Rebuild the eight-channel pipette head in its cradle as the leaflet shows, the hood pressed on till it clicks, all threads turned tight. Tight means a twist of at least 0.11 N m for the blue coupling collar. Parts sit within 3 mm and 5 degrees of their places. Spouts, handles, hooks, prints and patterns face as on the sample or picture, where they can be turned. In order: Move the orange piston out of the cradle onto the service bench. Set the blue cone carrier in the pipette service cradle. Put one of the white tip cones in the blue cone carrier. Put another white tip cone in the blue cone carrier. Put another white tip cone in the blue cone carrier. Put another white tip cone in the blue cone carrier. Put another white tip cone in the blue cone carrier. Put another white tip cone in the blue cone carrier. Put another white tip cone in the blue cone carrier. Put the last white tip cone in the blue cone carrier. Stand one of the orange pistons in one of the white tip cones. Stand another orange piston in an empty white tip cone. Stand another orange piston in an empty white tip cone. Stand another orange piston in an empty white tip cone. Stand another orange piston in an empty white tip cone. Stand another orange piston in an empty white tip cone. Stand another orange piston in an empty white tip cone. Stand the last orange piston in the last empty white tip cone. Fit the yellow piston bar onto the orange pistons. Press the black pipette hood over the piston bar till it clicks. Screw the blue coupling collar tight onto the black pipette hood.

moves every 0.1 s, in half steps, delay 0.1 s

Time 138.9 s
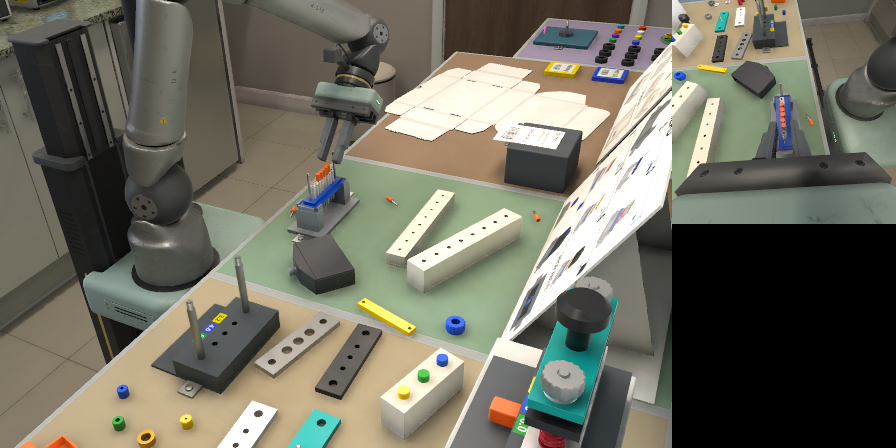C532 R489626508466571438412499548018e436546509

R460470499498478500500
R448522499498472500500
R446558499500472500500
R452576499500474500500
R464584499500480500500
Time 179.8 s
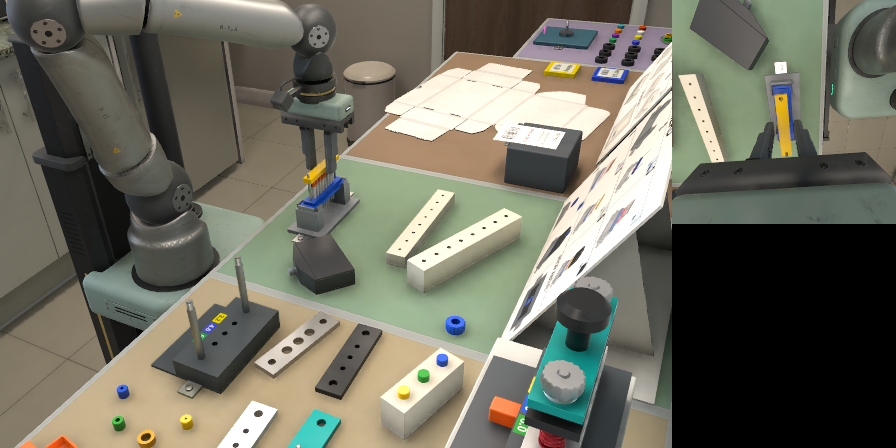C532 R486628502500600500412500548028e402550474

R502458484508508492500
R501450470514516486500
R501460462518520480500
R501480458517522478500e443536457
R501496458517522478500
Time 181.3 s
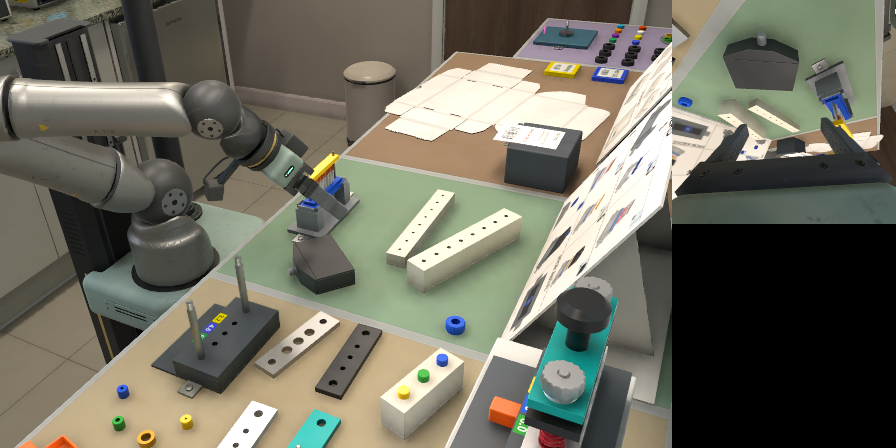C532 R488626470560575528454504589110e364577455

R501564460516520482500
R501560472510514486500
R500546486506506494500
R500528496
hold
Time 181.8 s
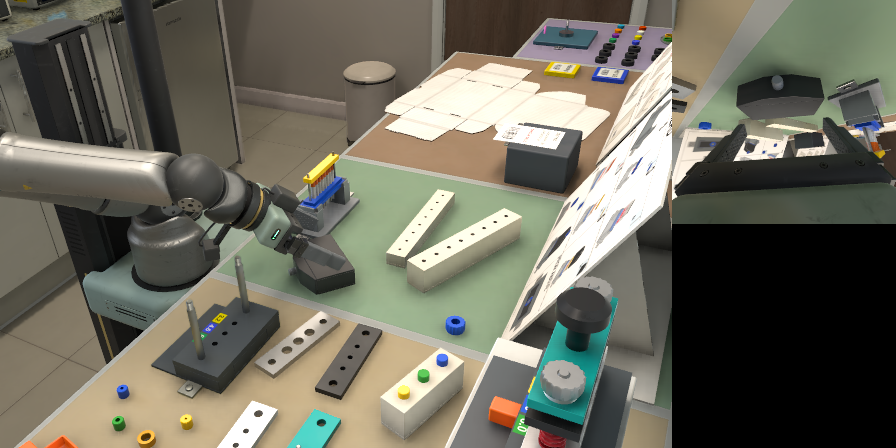C532 R488640463572564527465499594110e357588451

hold
R500514500
R500530500
R500536500
R500534500
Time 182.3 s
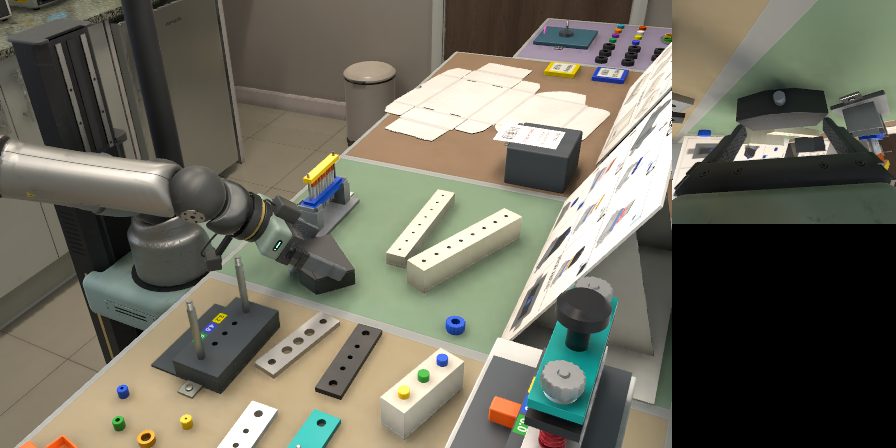C532 R488644463572564527465499594110e357588450

R500522500
R500510500
R498504500
hold
hold
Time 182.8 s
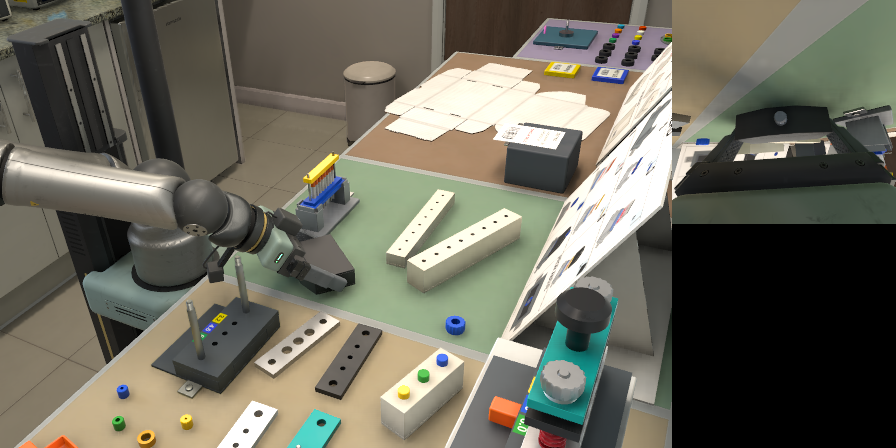C532 R488649463572564527465500594110e358588449

R500500500500500500480
hold
hold
hold
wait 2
R500482500
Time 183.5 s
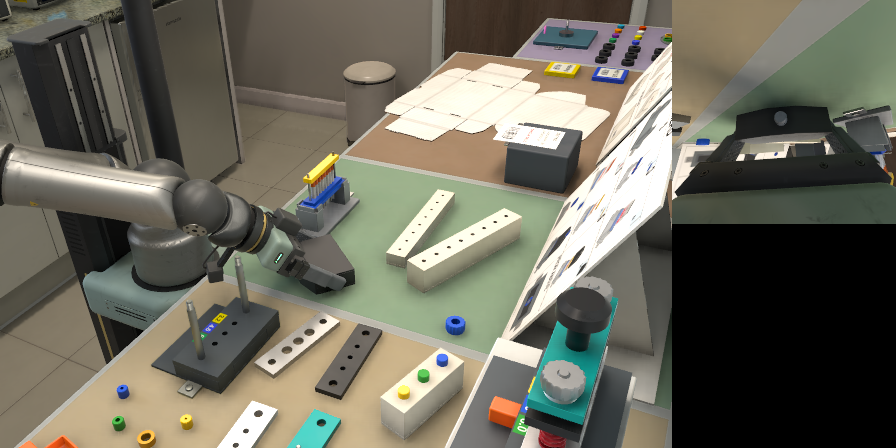C532 R488649463572564527465500594105e358588449

R500460502500502502500
R500434508500506510500
R500418516500508520500
R501426524503510528500
R501442526503512532500
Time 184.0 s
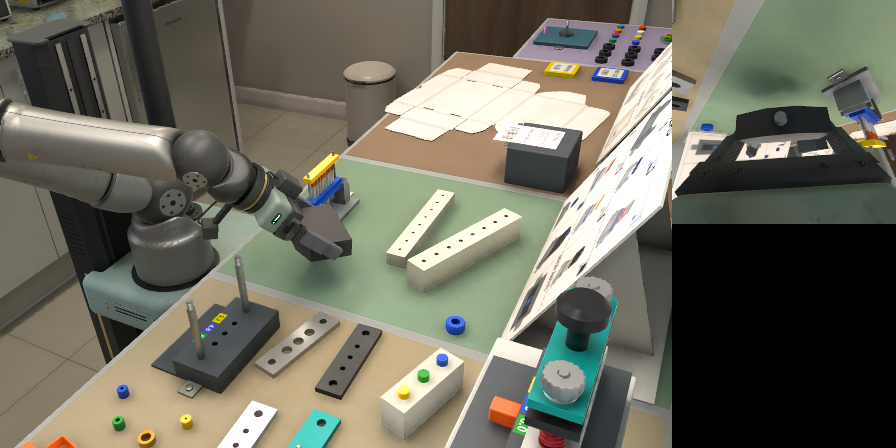C532 R488634465565572523470496595105e359580456

R501458528503514534500e547434547
R501468530503514534500
R499474528503514534500
R497478528503514534500
R499482528503514534500
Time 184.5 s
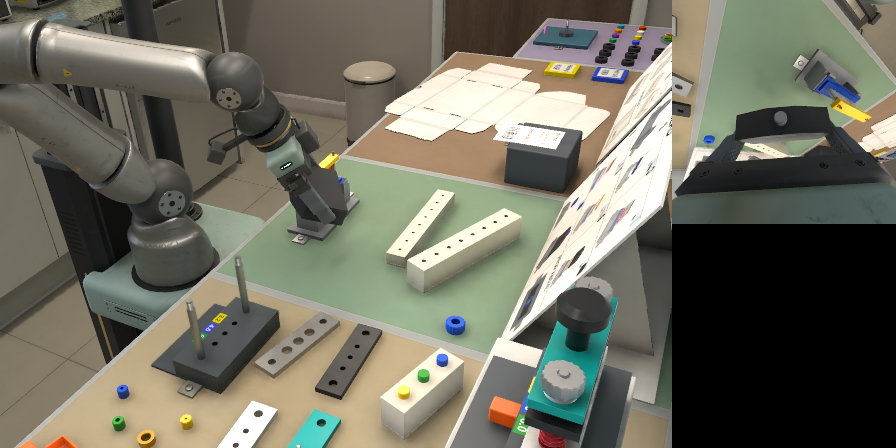C532 R487623473542589518487486598105e372562470

R499484528503514534500
R497486528503514534500
R497488528503514534500
R499490530503514536500e565470532
R499490530503514536500e567474534
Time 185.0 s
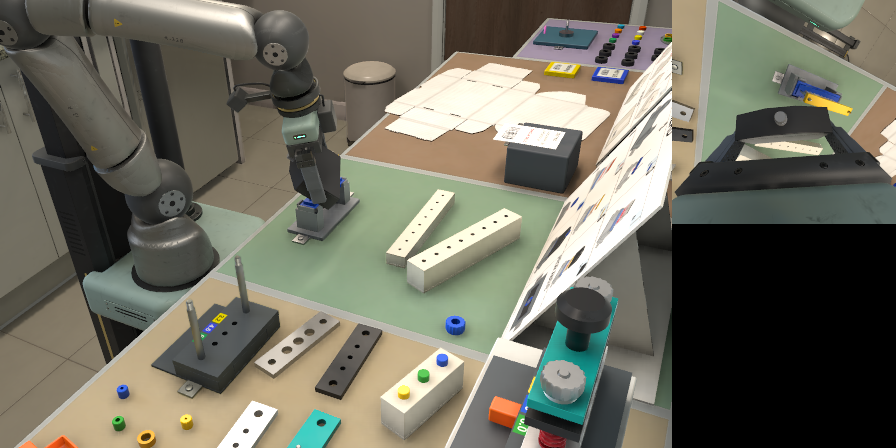C532 R487620480516597517504483598105e388551481

R497490528503514534500
R497490530503514534500
R497490530503514534500
R497490530503514534500
R497490530503514534500
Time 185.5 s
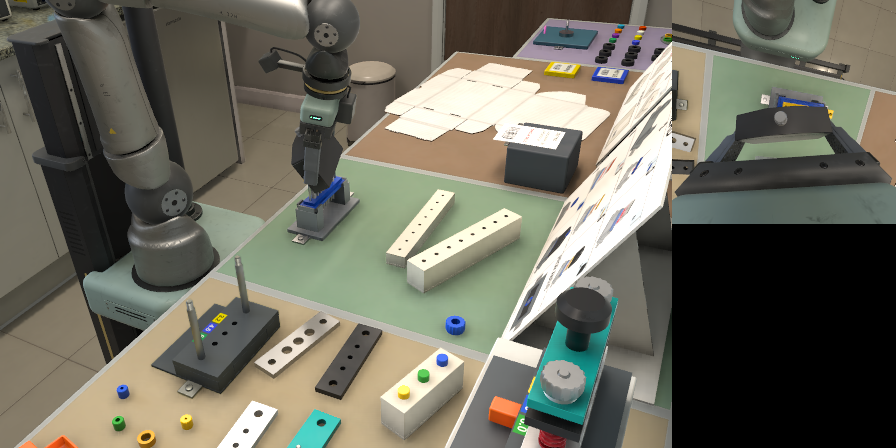C532 R486617488486597519523485596105e406545493

R499490530503514534500
R499490530503514534500
R497492530503514534500
R497494532503514534500
R499498530503514534500
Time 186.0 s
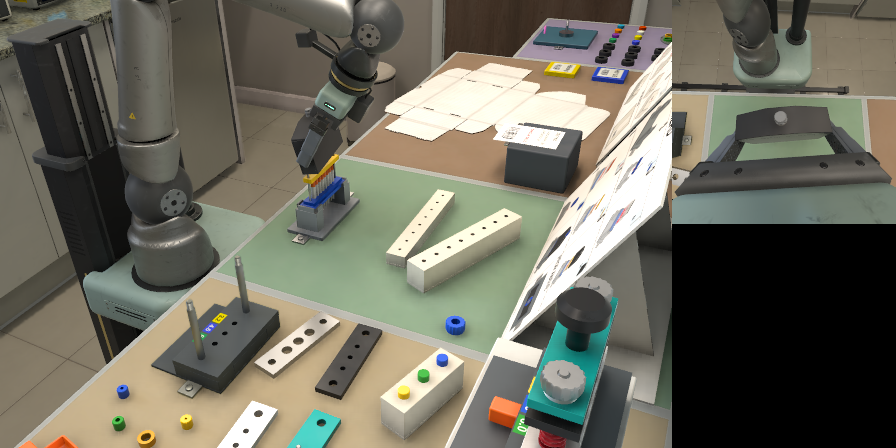C532 R485614498456586526541494591105e425544508

R501506522503510526500
R500514514502506518500
R498516508
R500514502500502502500
R498506500
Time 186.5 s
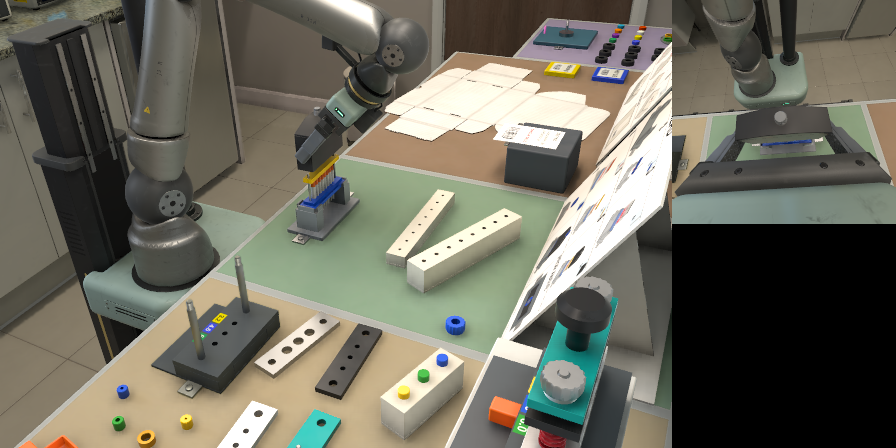C532 R485617502443577531548500588105e438547517

R500502500
hold
hold
R500508500
R500518500
R500520500
